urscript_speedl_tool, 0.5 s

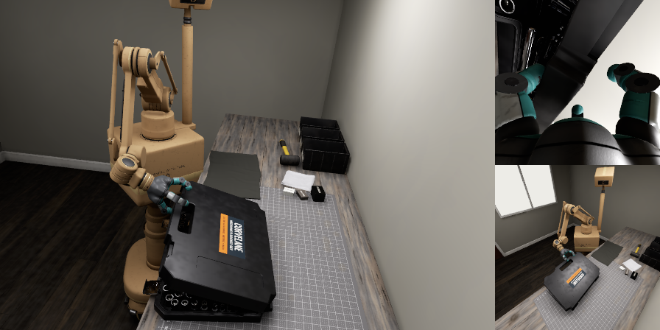R -174 705 1023, 87 49 3, 49 -87 2, 90, tips 0 -56 120, 48 28 119, -47 27 119. Camera 893, 4 47 88, 100 -8 0

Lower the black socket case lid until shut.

speedl(in_tool([0.001, -0.091, 0.051, 0.00, 0.00, 0.00]), a=5)
rq_move(113)
set_thumb([0.000, 0.000, 0.000])
set_index([0.000, 0.000, 0.000])
set_middle([0.000, 0.000, 0.000])
